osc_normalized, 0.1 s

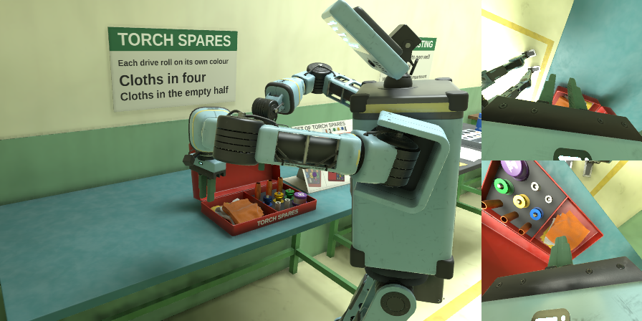R 413 -122 204, 1 1 -100, -39 92 0, 0. L 484 169 194, 0 1 -100, 92 -40 0, 24. Base. Camera 22 1104 665, 34 -88 -32, -93 -37 4

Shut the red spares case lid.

[0.002, -0.002, 0.007, 0.001, 0.000, -0.011, 1.00, 0.000, 0.000, 0.000, 0.000, 0.000, 0.000, 0.56, 0.000, 0.000, 0.000]
